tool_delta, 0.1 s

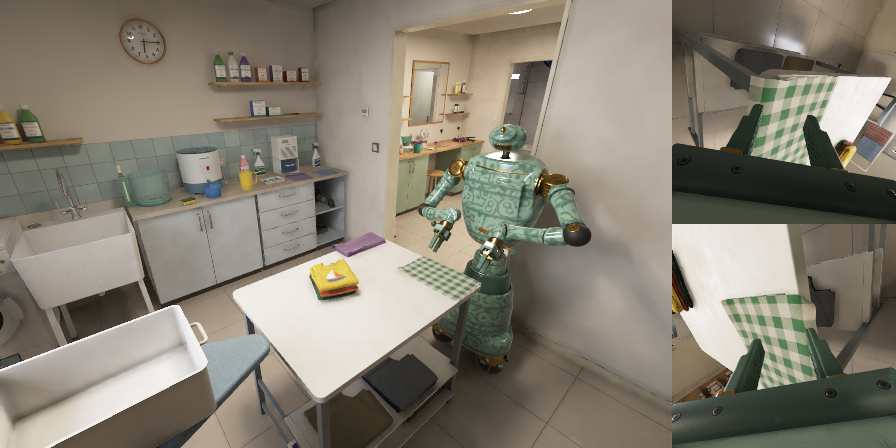R 503 775 1453, -53 74 -41, 58 67 46, 48. L 666 774 1243, -54 73 -41, -58 -68 -46, 48. Base. Camera 1637, -1 40 92, 100 2 0

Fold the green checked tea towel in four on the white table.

R501499502500500500500 L499501502500500500500 B483506499
